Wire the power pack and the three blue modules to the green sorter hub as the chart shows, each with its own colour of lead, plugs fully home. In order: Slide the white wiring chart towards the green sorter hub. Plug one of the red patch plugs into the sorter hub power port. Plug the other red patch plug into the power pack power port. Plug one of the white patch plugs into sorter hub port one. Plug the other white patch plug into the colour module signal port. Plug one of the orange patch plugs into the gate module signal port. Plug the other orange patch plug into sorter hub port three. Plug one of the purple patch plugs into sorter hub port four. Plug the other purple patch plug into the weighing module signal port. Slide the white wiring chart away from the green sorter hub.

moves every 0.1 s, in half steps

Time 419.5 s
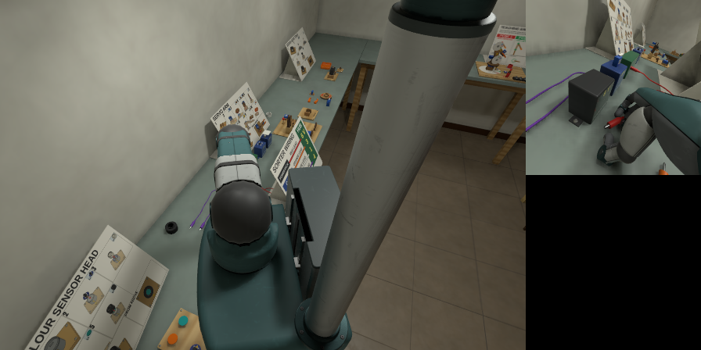C544 R465764452464592513533500594022t516521606i517573607m507543574e478629413

R500500500499496496500t500499500
R500498502498490490500
R501498504499488488500
R503498503499486488500t500501500
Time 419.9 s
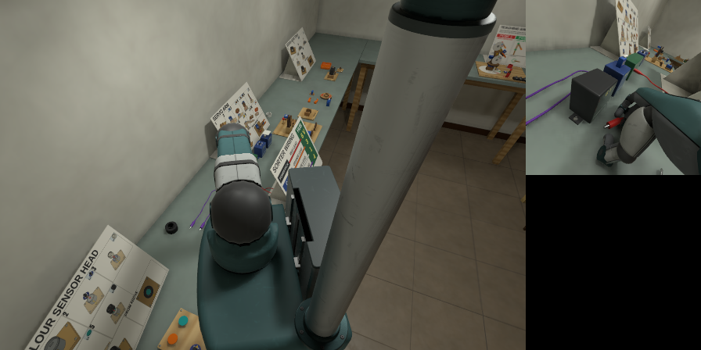C544 R465764453469595510527499596022t516521606i517573607m507543574e478627414

R503498503497488488500
R501498504497488488500
R501500504498488490500
R501502504498488490500
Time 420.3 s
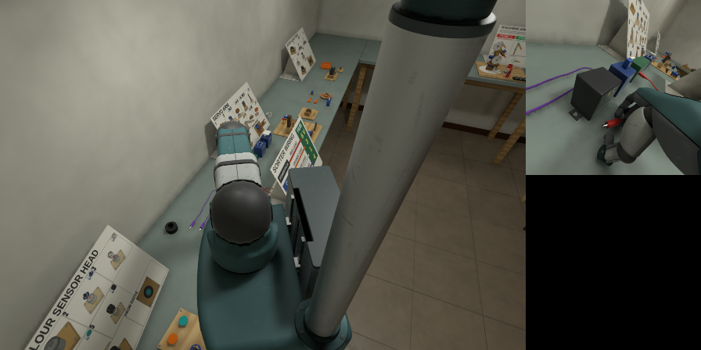C544 R466764453476597505518499598022t516521606i517573607m507543574e478626414

R501502504498488490500
R500502502498488490500
R500504502498490492500
R500504502498490492500
